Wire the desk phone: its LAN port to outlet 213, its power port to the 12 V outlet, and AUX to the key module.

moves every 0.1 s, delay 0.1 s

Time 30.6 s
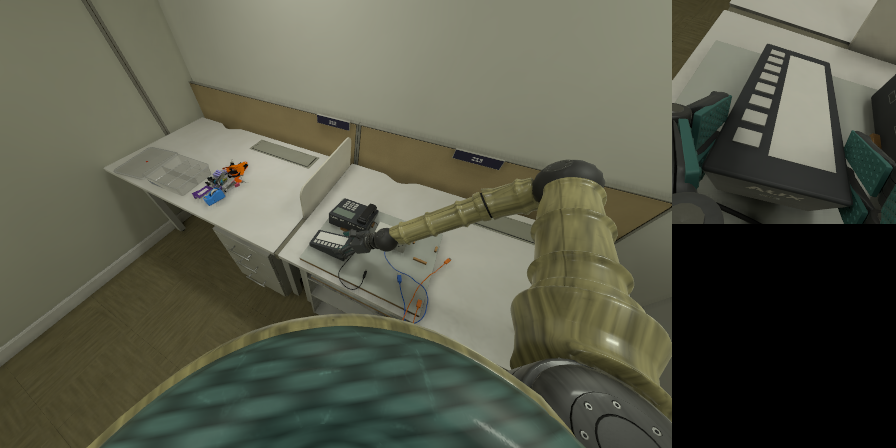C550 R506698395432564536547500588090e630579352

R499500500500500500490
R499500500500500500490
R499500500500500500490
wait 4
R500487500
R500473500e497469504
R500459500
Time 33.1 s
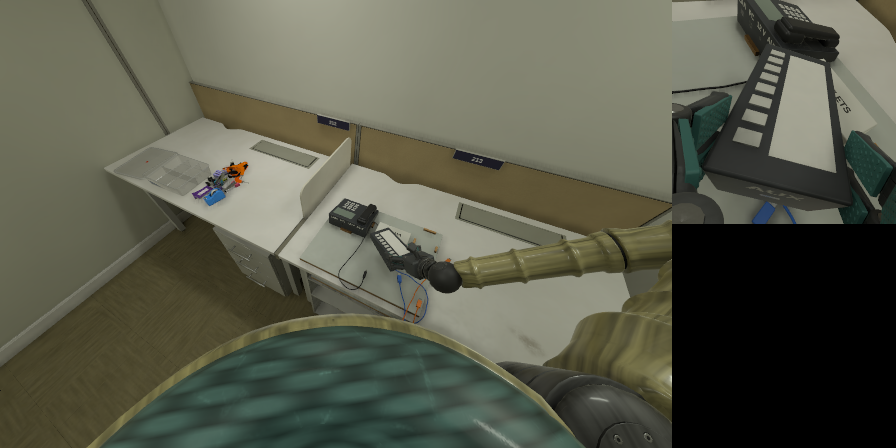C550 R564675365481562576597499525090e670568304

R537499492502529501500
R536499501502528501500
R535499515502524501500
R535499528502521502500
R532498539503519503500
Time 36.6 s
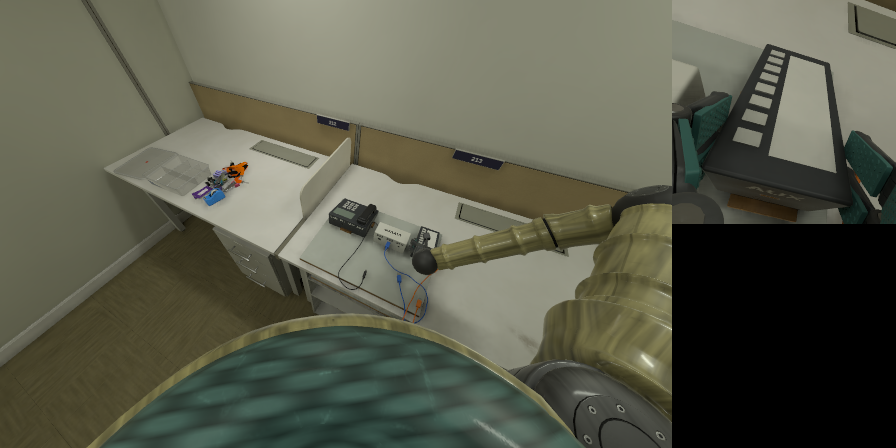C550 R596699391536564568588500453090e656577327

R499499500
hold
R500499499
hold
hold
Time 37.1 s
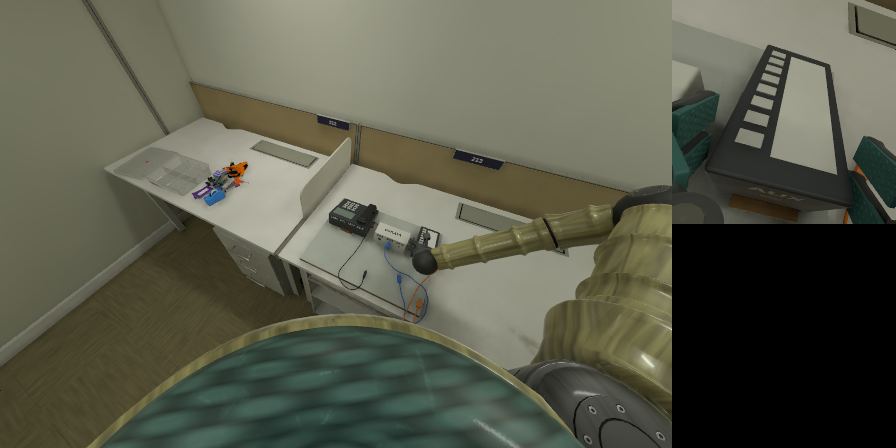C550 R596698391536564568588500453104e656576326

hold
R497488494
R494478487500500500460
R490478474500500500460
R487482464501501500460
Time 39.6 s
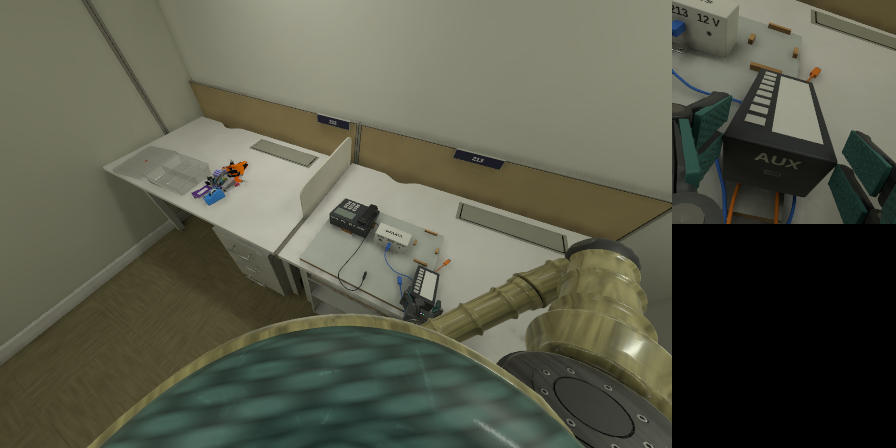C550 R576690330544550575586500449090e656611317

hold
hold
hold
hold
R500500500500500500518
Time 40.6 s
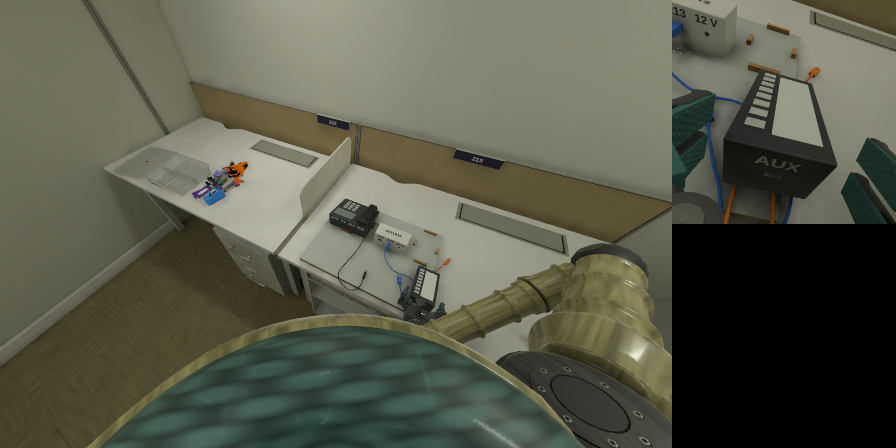C550 R576690330544550575586500449108e656611316

R505507509493499504500
R505508511490499505500
R505508511489498506500
R505507509491498506500
R504506507493499505500
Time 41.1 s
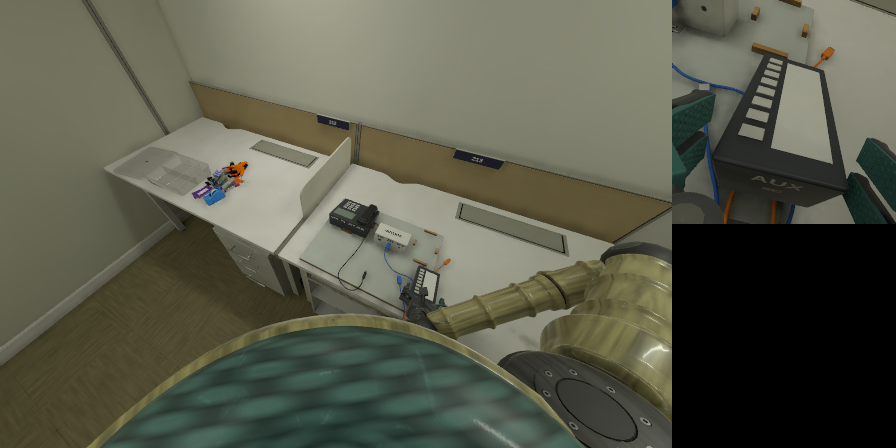C550 R579695335537565566588500452108e663600310

R502503504
hold
hold
R499499500499500500460
R499500500499500500460
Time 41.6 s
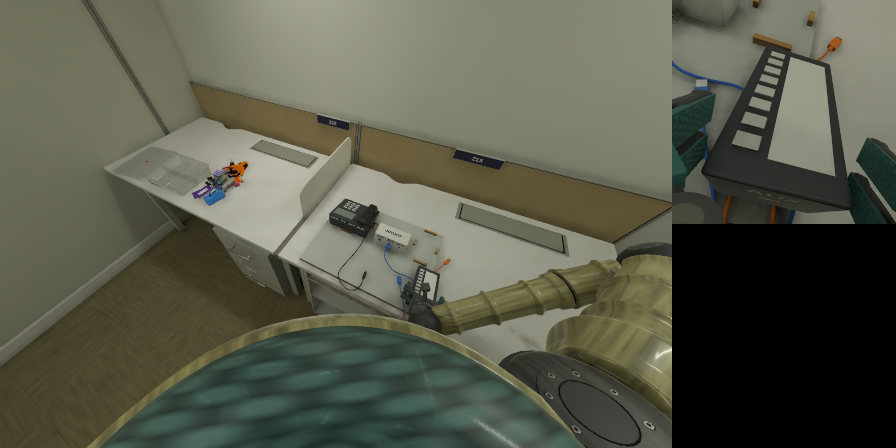C550 R579695336535569564588500452096e664598309

R499500500500500500460
R499500500500500500460
R500500500500500500490
R500500500500500500490
R500500500500500500490
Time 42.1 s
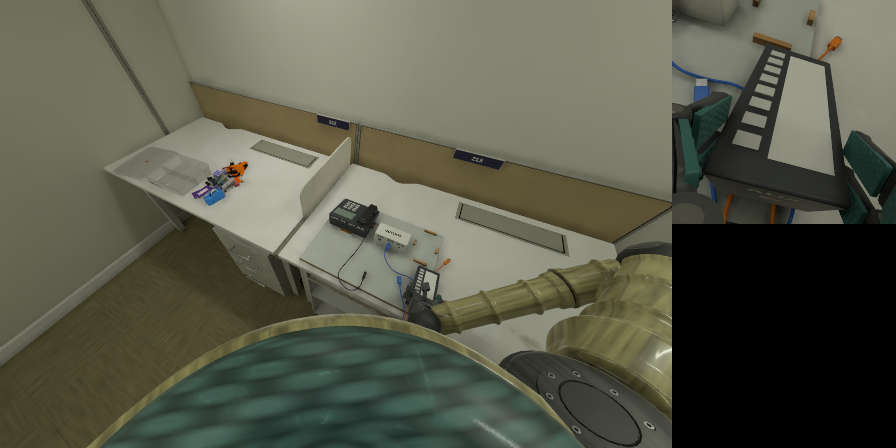C550 R579695336535568564588500452090e664598309

hold
hold
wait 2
R500490502502500499500
R502482506504500499500
R505481516
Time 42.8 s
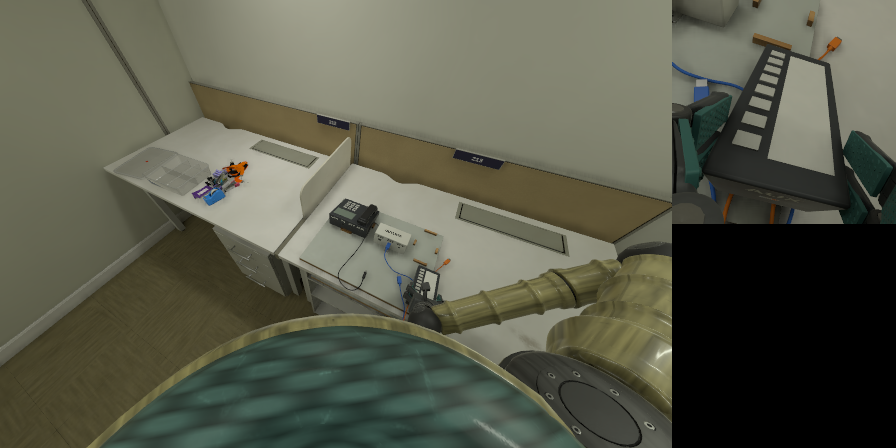C550 R580693337535567565588500452090e665597307

R508485525502501499500
R511488537502501499500
R514491545503500499500
R515494550503500500500
R515496551504500501500e504492495
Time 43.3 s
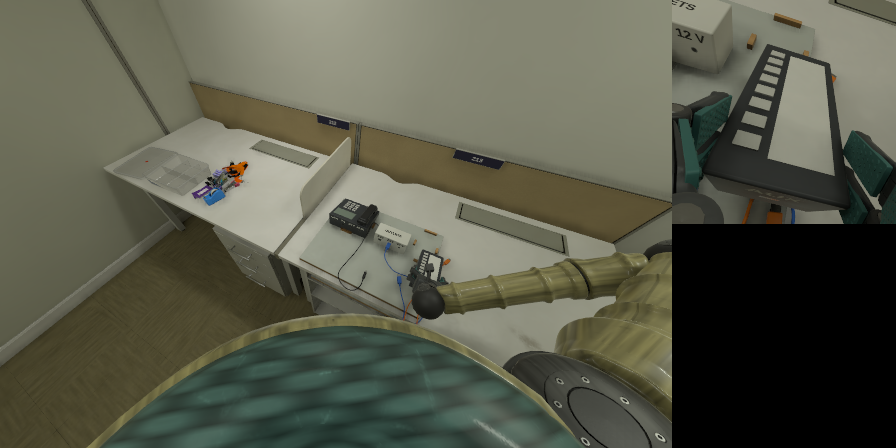C550 R586687356536565567587501451090e668588305

R515498551505499501500
R516499549505499501500
R514500545505500501500
R511502537
R508506526502500500500
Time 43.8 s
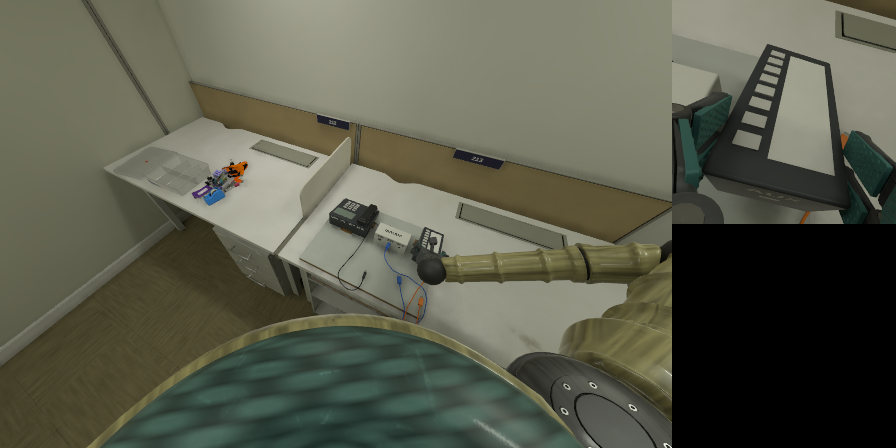C550 R594687382534562571587507452090e668586306

R506509515
R503507505
R500502501
hold
hold
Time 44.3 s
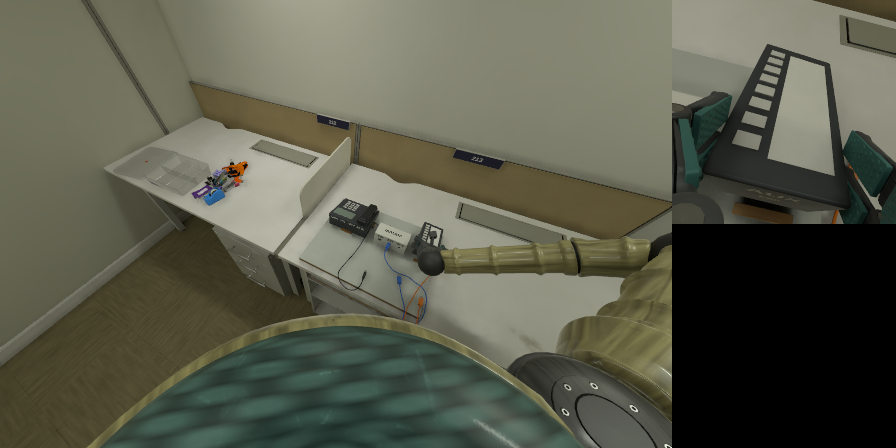C550 R596690388534561571587508452090e667586307

R500502499502500499500
R500507500
R500509499
R499508498
R499506498
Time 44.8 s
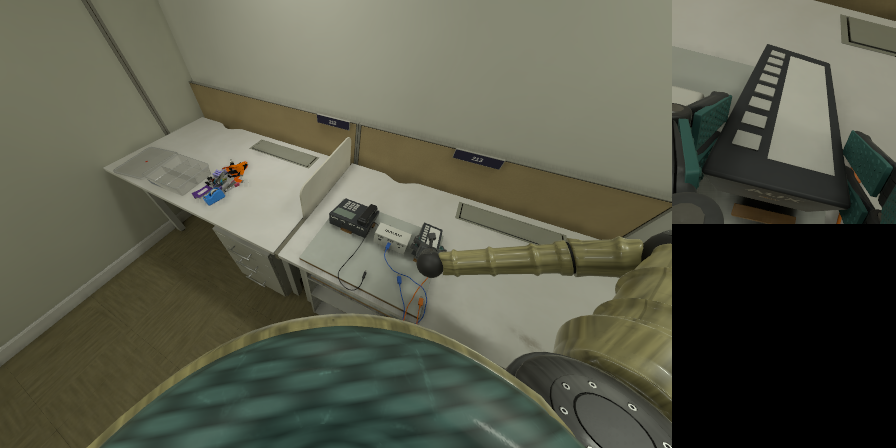C550 R597693388534560572587508452090e666588309

R499503498
R499501497
R500500496
R499501499498500498500
R498503502495500497500
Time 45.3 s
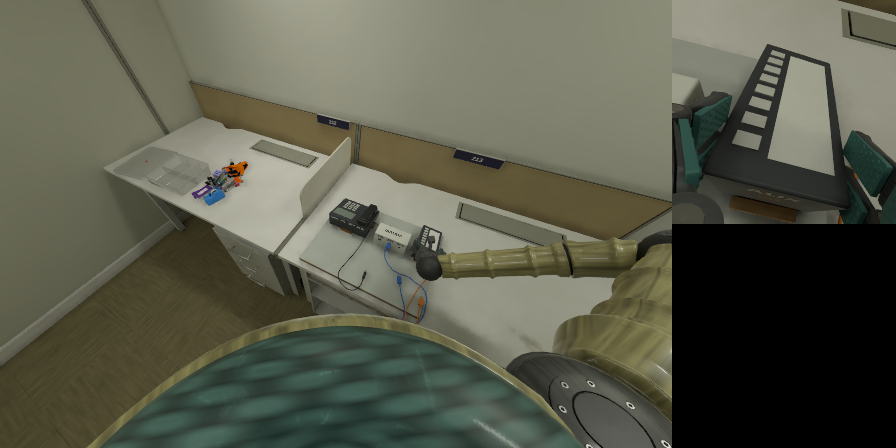C550 R597696387535561571588506452090e666589310

R497504504494500497500
R497504504495500497500
hold
hold
R499500500500499500514
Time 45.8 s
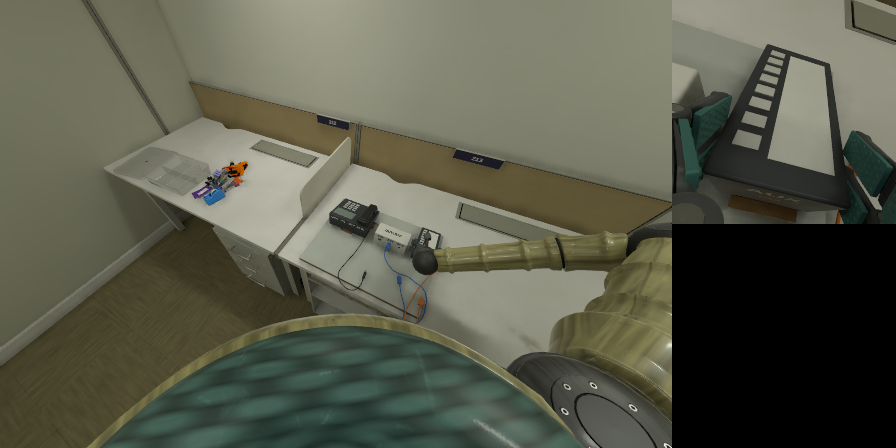C550 R596697389537565566587500451090e664588313

R499499500
hold
hold
hold
hold
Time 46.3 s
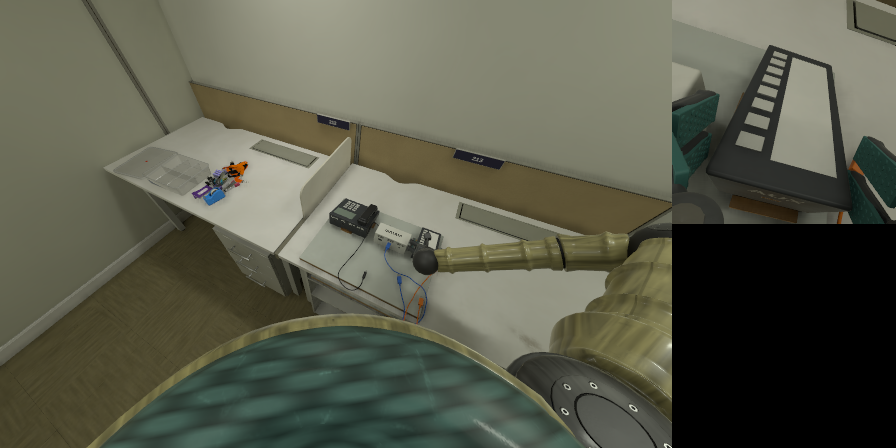C550 R596697389537565567588500452104e664588313

hold
R500500499
hold
R500499499
hold
hold
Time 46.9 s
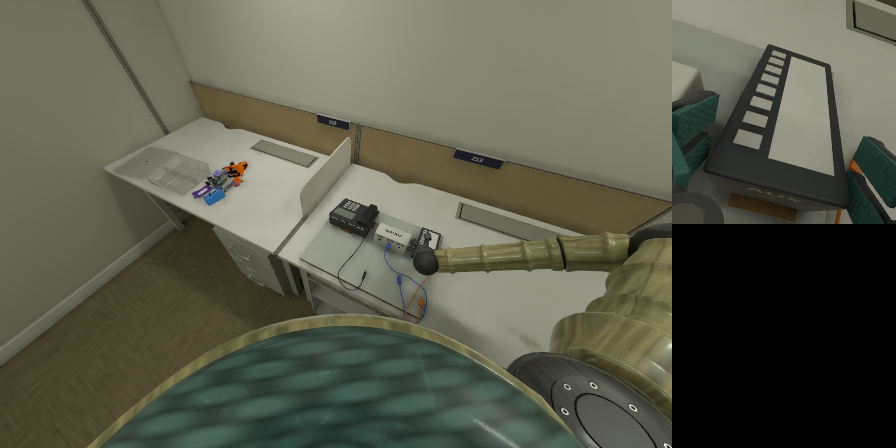C550 R596697388537565567588500452104e664588313

R496490494
R493480487
R490472481
R488472475
R487481467501499500500
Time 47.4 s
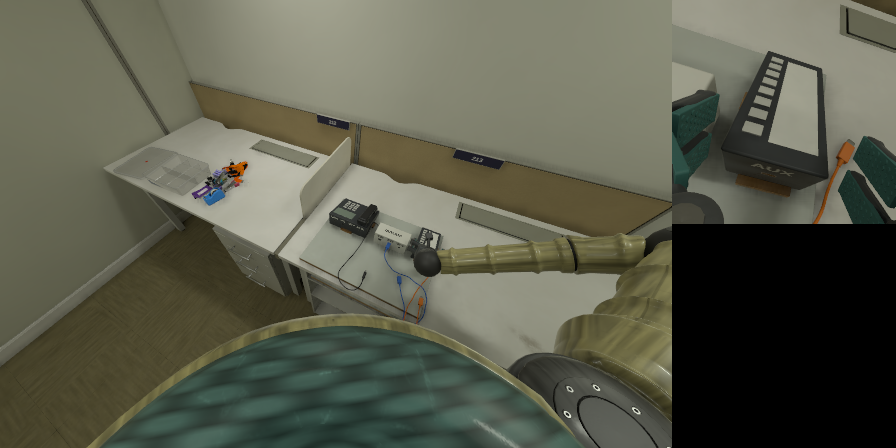C550 R591685379536565567588500453104e667585308

R488492460
R488501454502498499500e503510491
R487505452502498498460
R487508451503498498460
R487510451504498498460
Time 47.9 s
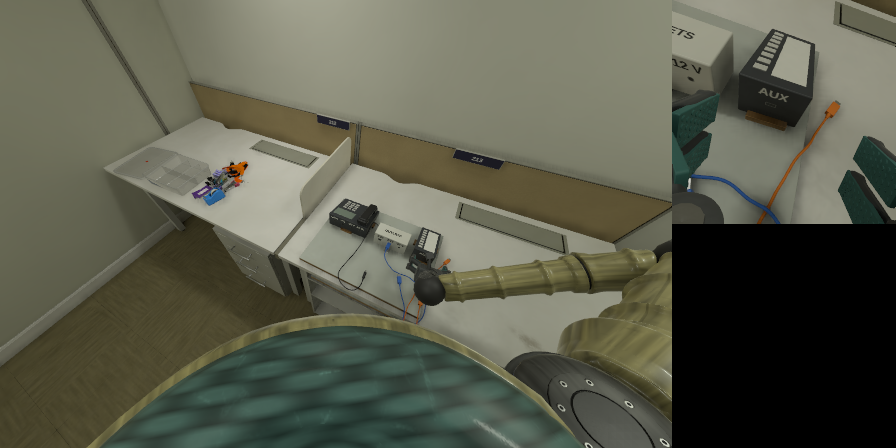C550 R585687356535562570590500455092e668590305

R487512451505498497460
R488513454506498497463
R490514461506498497500
R492515470505499498500e487529507
R495518483504499498500
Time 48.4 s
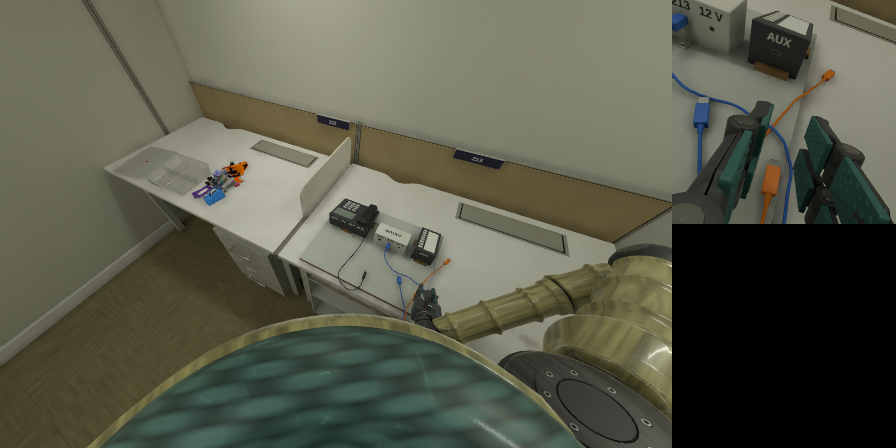C550 R579695332535552578591501459030e662604310

R499519494503499498500
R500513499
hold
R500500500500500500500
R499499500
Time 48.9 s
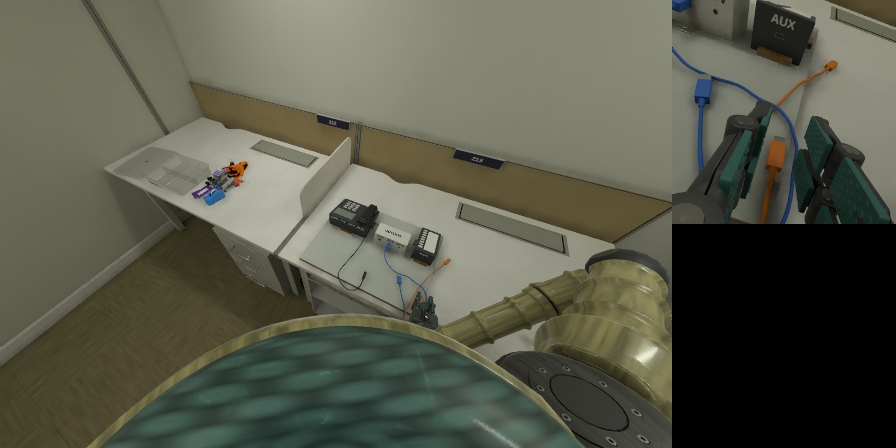C550 R580700332535550579591500460030e659609311

R500500500500500500496
R501505502496500501500
R502510503493501503500
R502510503
R501509502
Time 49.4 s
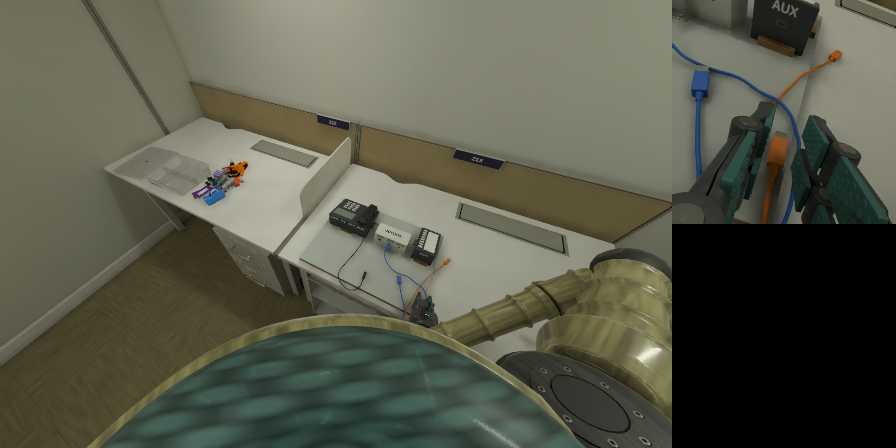C550 R580703333534555576591500459026e660608311

R500508502499499500500
R500507501
R500505500
hold
hold
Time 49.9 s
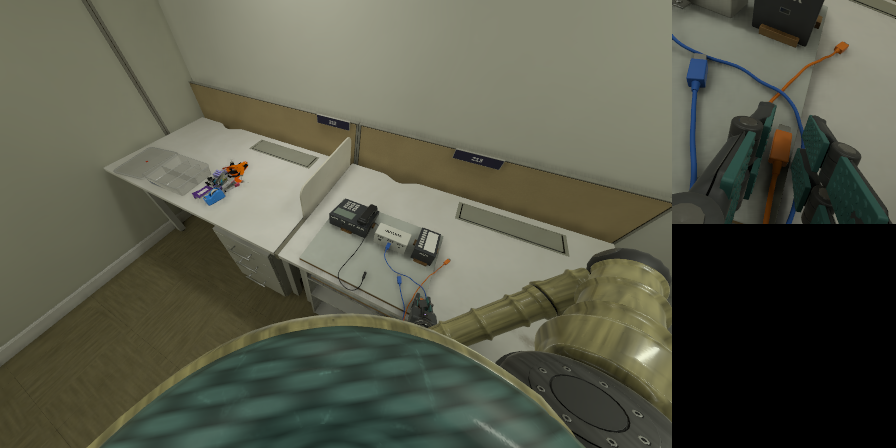C550 R580706333534556576591500460026e659609311

R500500500500500500474
hold
hold
hold
hold
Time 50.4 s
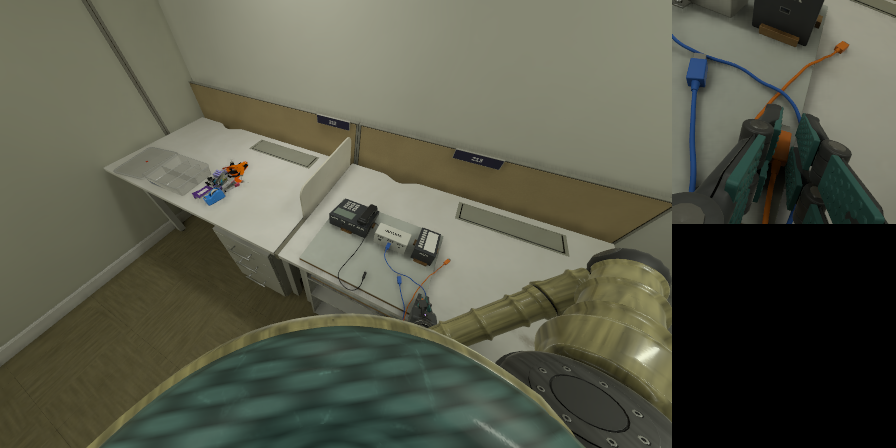C550 R581706333534556576591500460015e659608311

hold
R499488500501501500500
R498476501501502499500
R498473509501502499500
R499477520502503499500
R501486533502503499500
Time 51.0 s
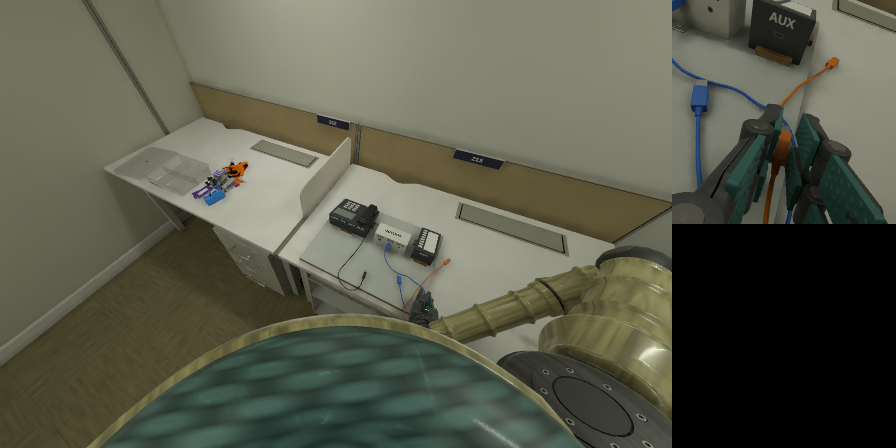C550 R580696338537554576590500456015e661604311

R502495543502503499500
R502500546502502499500
R501501545502502499500
R503502539
R505504530501502500500
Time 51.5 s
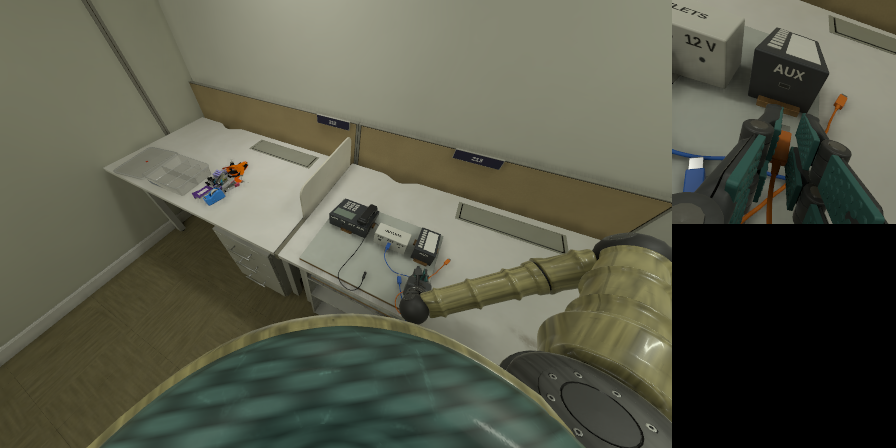C550 R582696361541551576588500452015e659600317

R506503521
R506502514
R504501507
R501500502
hold
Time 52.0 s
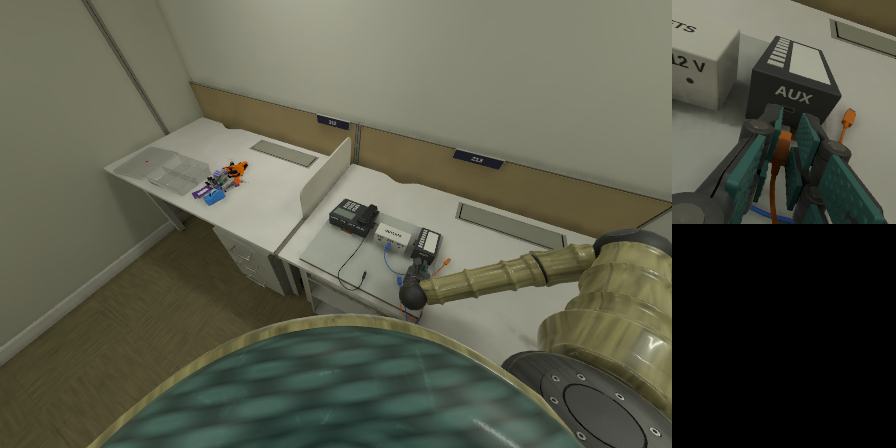C550 R584697368542551575587500451015e658599318

hold
R503502505
R506504510499500500500
R507502512
R506500512
R504499509
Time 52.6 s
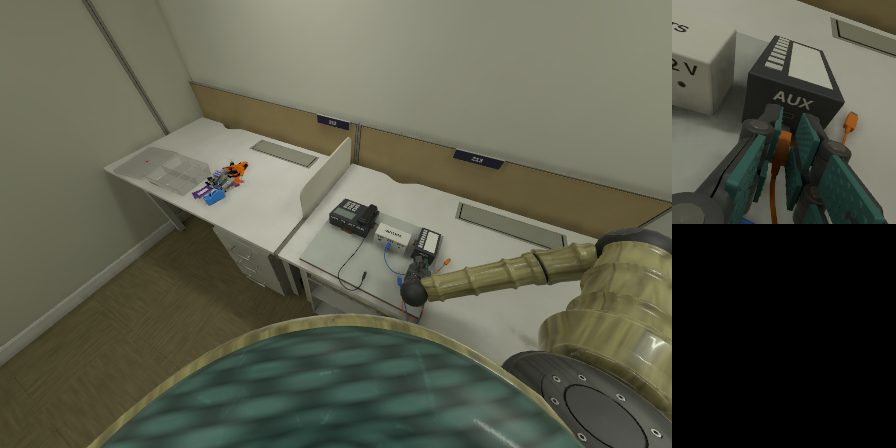C550 R587698372542551575587500451015e659597317

R503500506e502500497
R502500504e502501497
R502500504
hold
hold
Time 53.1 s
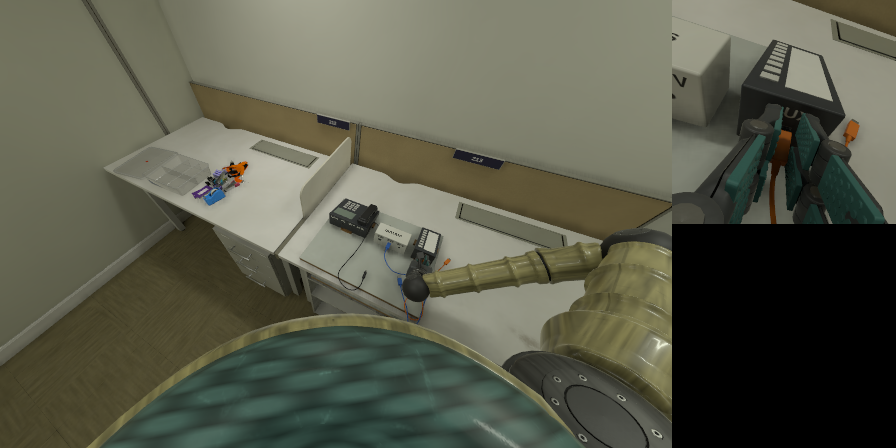C550 R588697374542552575587500451015e660597316

hold
R500502502506500497500
R500503502508500495500
R501499505499500500500
R503496507490500506500
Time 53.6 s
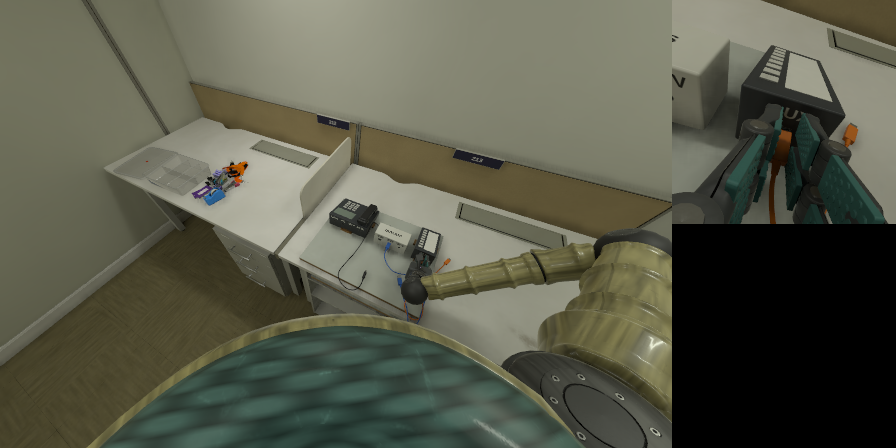C550 R588698374543549576587499451015e659598317

R503498505499500501500
R501502503510500494500
R501502504503500498500
R502497507492500505500
R502498506497500502500
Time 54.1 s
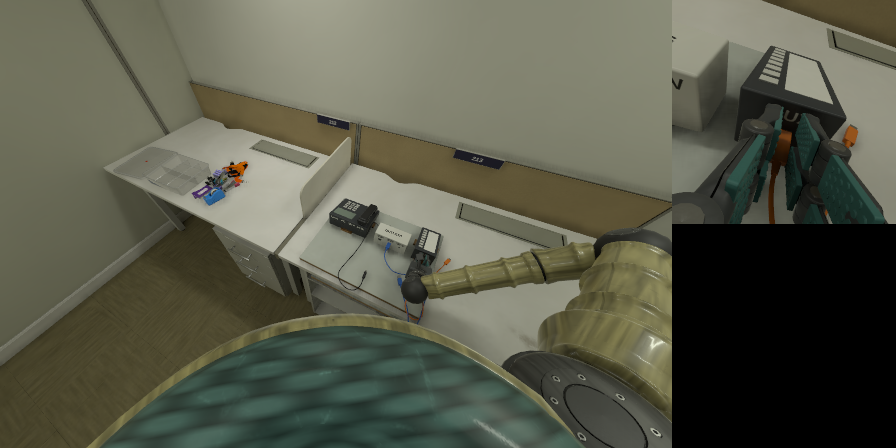C550 R589698375542551575587499451015e661595316

R501501503508500496500
R501502504507500497500
R502499506499500500500
R503498507498500501500
R502499506
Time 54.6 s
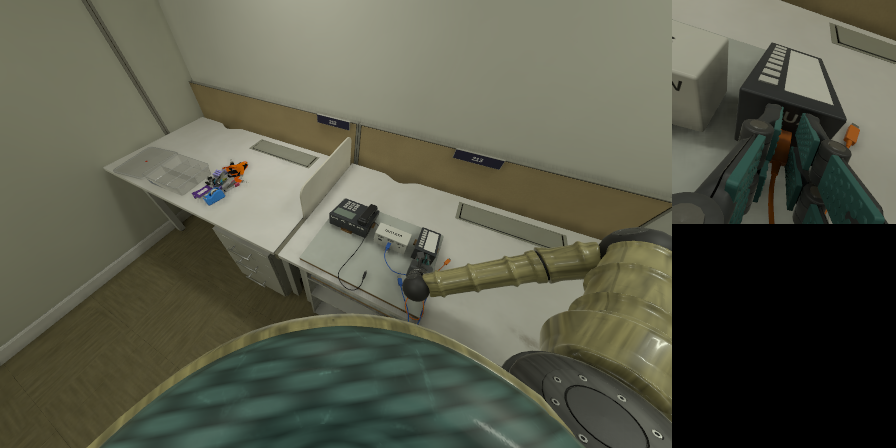C550 R589697376542552574588499452015e660596317

hold
hold
R501499502
R499499499
hold
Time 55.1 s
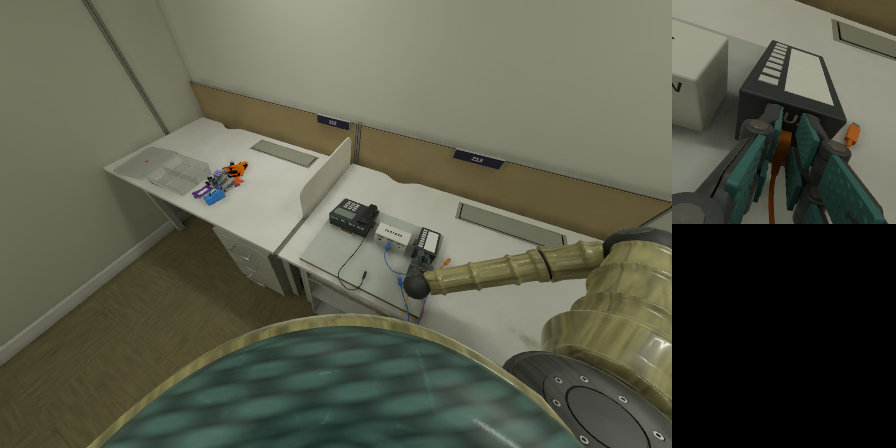C550 R589697376541552575588500452015e660596316

R498499498
R499499499500500500500
R499499499500500500513
hold
hold
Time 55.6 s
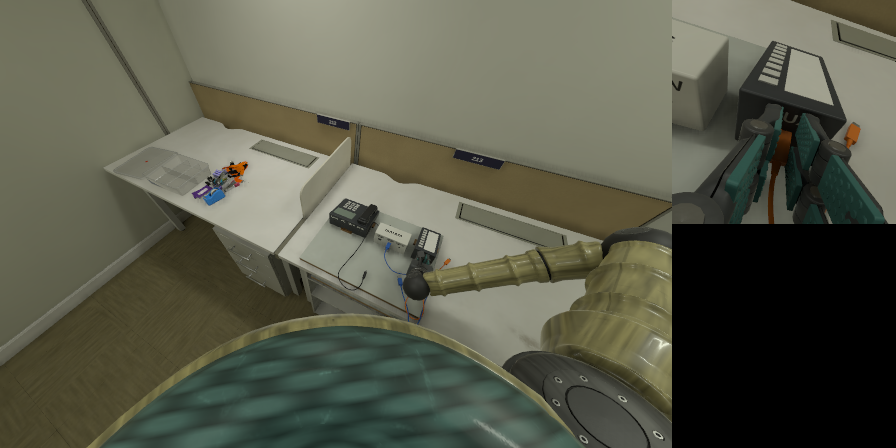C550 R589697375542551575587500451025e660596316

hold
hold
hold
R494493492499500500500
R487486483498499501497
R476482478497498502497
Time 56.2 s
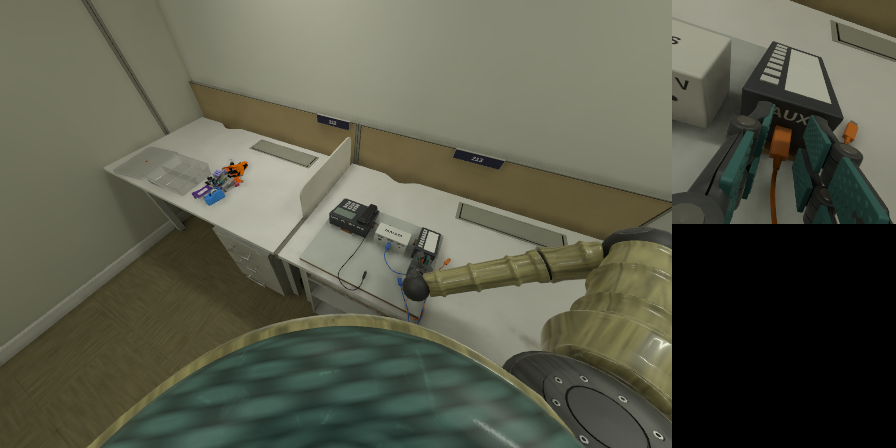C550 R586695372541553575588500452026e660596316

R467483477496498502500
R457488483495498502500e484511519
R451495489495498502500
R449500492496498502500
R449502493497498502500
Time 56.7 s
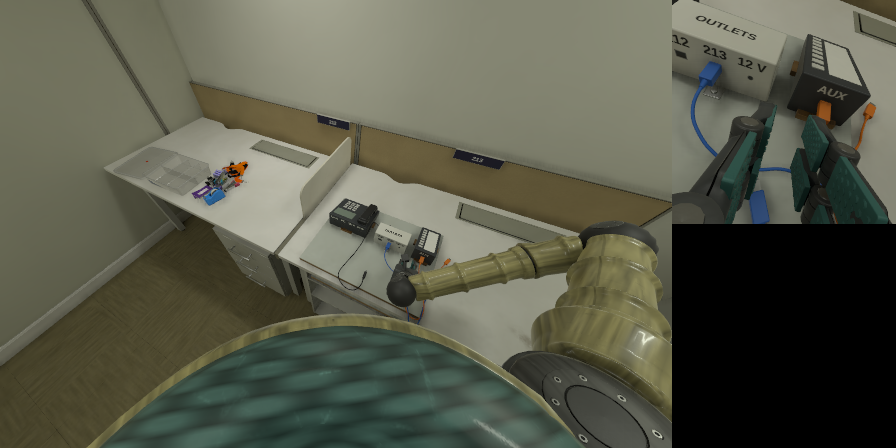C550 R563690363535560572590500456025e650602327

R449503494500498500500
R449504495504498498500
R450506494507498497500
R453507494507497497500
R468505496505498498500
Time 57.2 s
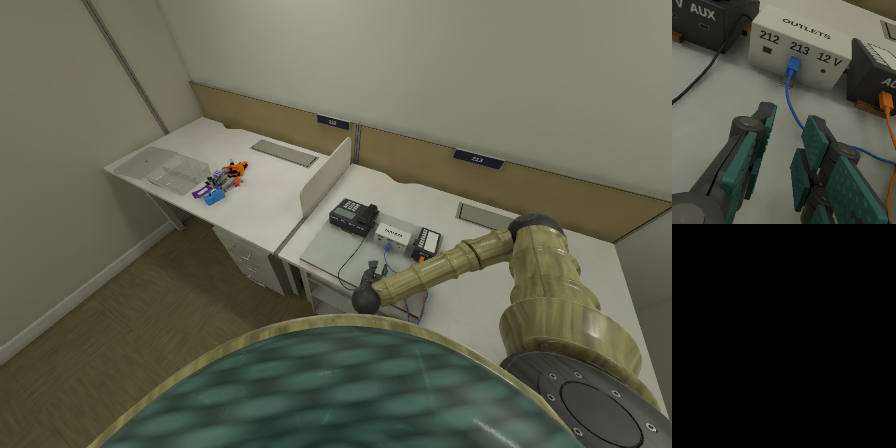C550 R534693359534553577592500460025e624617345

R484503498503499499500
R492502499502499499500
R493502499502499499500
R492503500
R488503499501499500500e500521488
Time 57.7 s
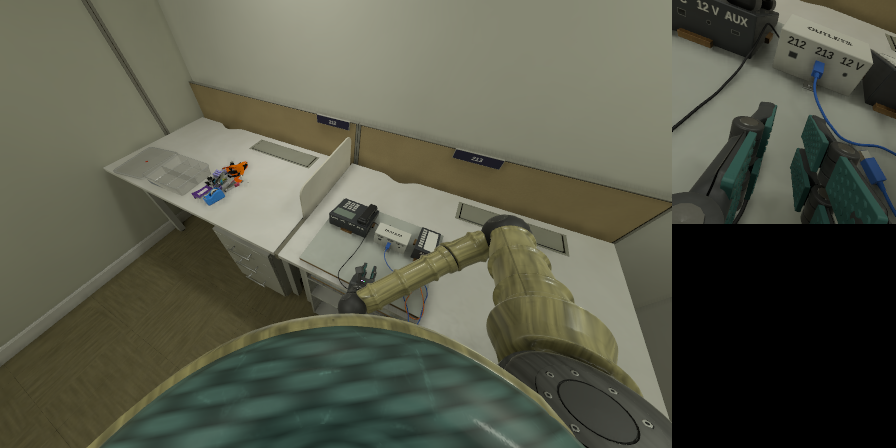C550 R529694359534550580592500461025e617621348

R489503499e511539469
R495504499502500499500e514543462
R497510502504499498500e505529476
R497515504505498498500
R497511503
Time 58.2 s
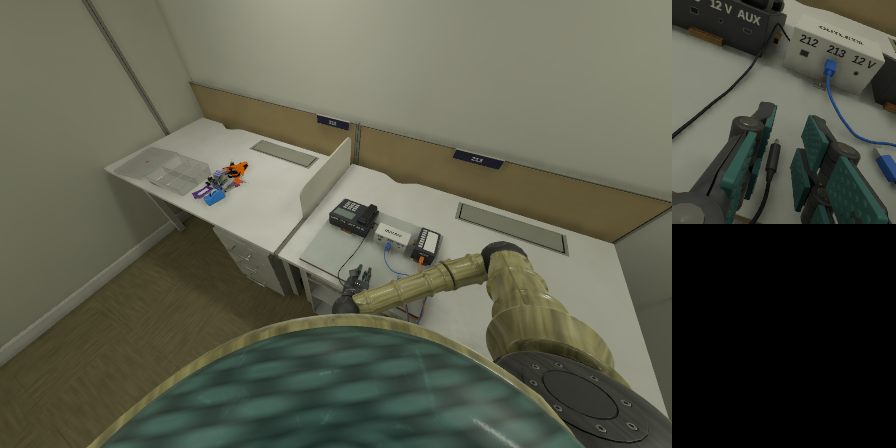C550 R526699360534546582592500462025e619638336

hold
hold
hold
R502505502500501500497
R505511504
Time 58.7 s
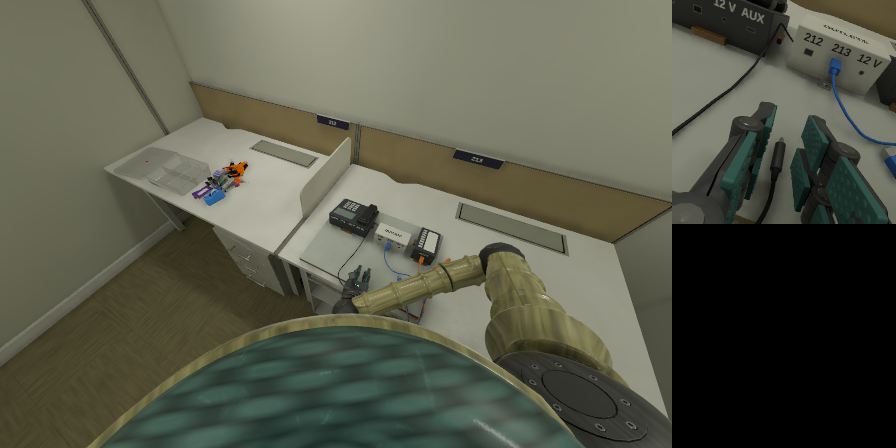C550 R526701360534545582592500462024e619638336

R505512504
R504510503
R502509502
R500508501
R500506500
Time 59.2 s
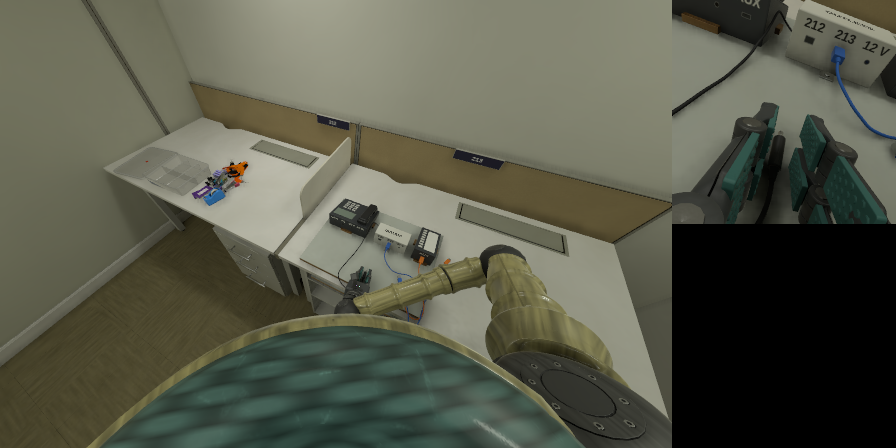C550 R528706362535545582592500461022e619639334

hold
R500504500499500500478
hold
hold
hold
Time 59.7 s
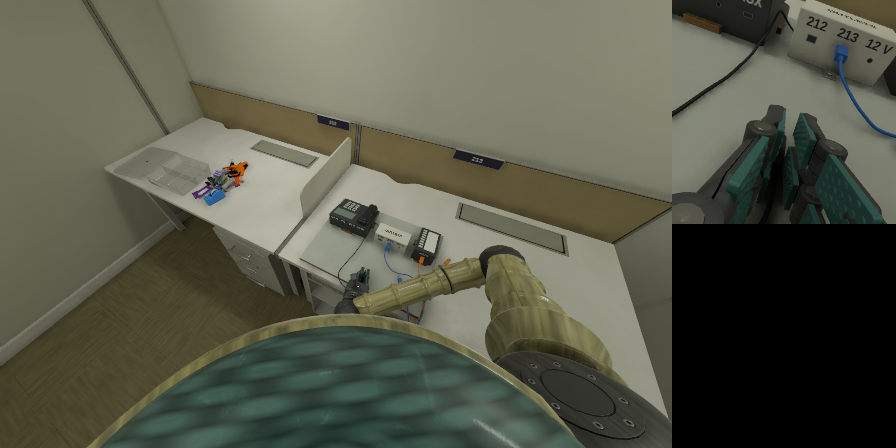C550 R528706362534545583592501461010e619639335

hold
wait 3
R503491498499501500500
R505478498499502500500
R512472503500503500500
R522477508500504499500
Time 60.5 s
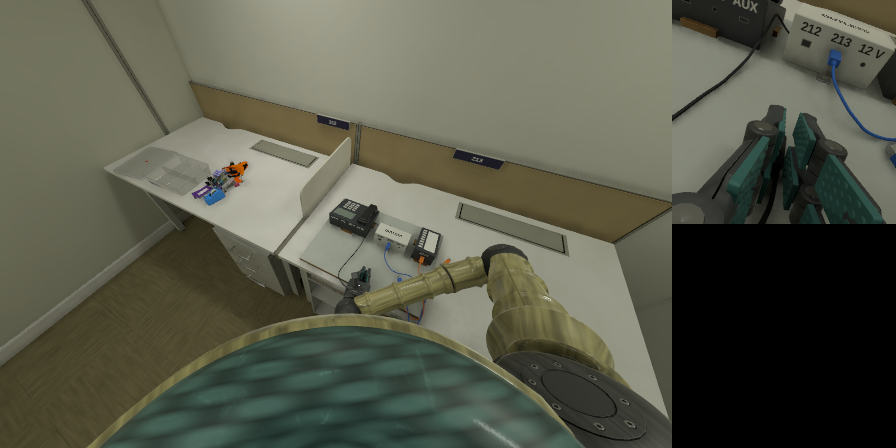C550 R529700362535546582592501460010e622636335

R533487515500504499500
R542495520500504500500
R545499522501503500500
R543501521501503500500
R535502519e524484485
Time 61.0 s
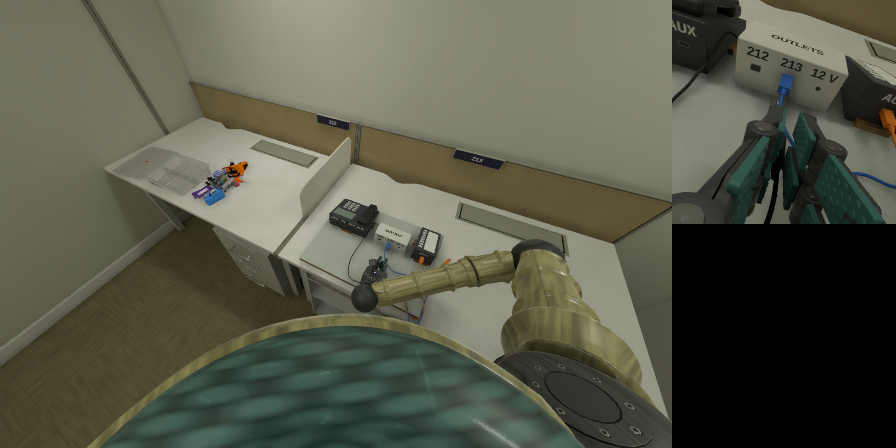C550 R550696371541545579589500454010e639623329

R526503518500502500500
R516504515
R509503513
R504501507
R501500502
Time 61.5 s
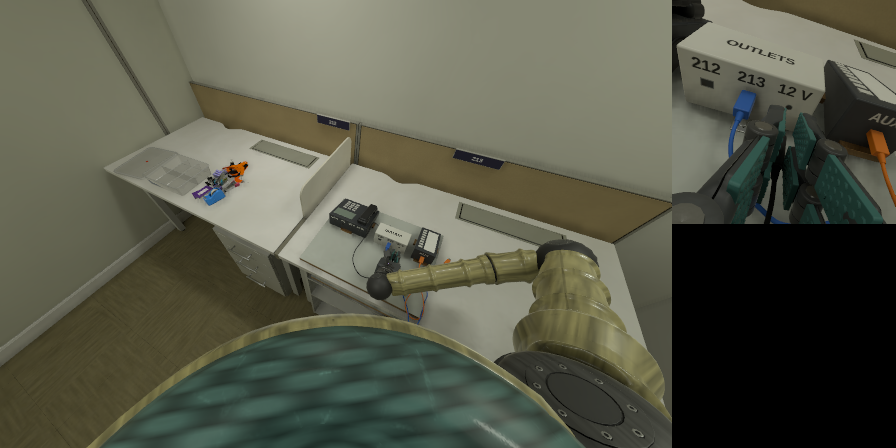C550 R561697380543545578587500452010e644619325

hold
hold
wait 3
R498500500
hold
hold
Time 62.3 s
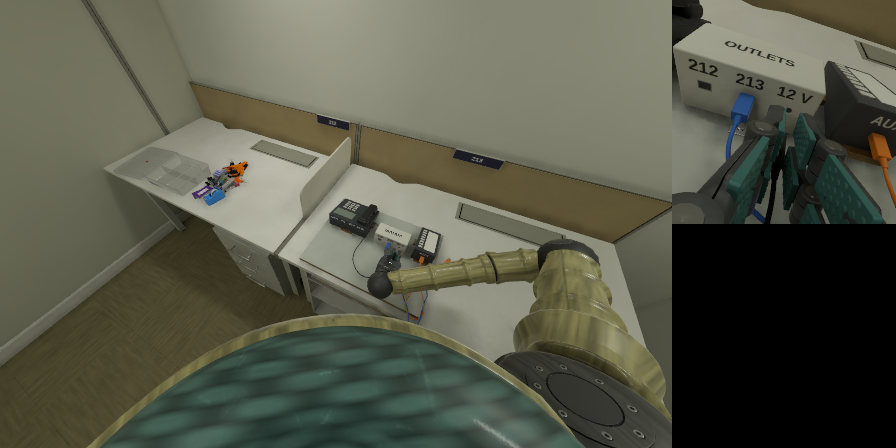C550 R560697380543545578588500452010e644620326

hold
R505499504500501499500
R509499509
R509499512
R507499512
